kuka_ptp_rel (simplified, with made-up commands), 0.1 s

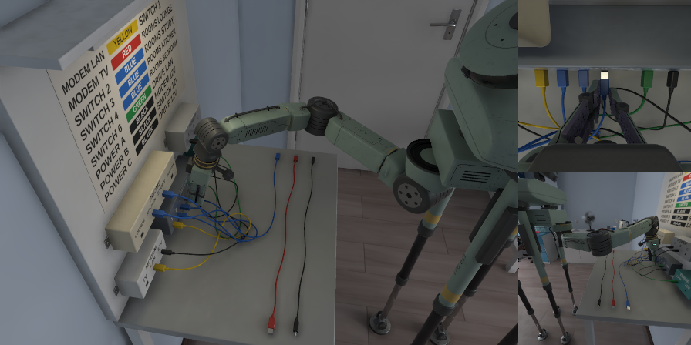R joints 45 95 -81 89 84 -88 45, 844 2 86, 27 0 -96, 0 -100 0, 14. Torso joints 602. Base. Camera 530 758 894, 12 -74 -67, -99 -16 0

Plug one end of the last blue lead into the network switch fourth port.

PTP_REL {A1 -0.31, A2 -0.05, A3 -0.04, A4 -0.67, A5 -0.09, A6 0.04, A7 -0.38}
GRIP(0.0)
